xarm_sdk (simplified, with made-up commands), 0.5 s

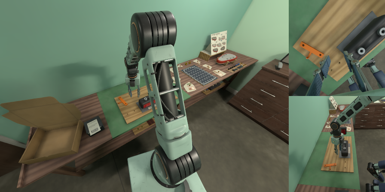R 531 45 134, 0 -1 -100, -28 -96 1, 47. Base. Camera -4 114 698, 65 -18 -74, -27 -96 0
arm.set_servo_cartesian([531.0, 45.1, 133.9, 179.7, 0.0, -16.6])
arm.set_gripper_position(291)
base.move(0.0, 0.0, 0.0)

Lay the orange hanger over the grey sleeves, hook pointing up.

arm.set_servo_cartesian([551.0, 93.3, 117.1, 180.1, 0.0, 3.8])
base.move(-0.2, 0.0, 0.0)
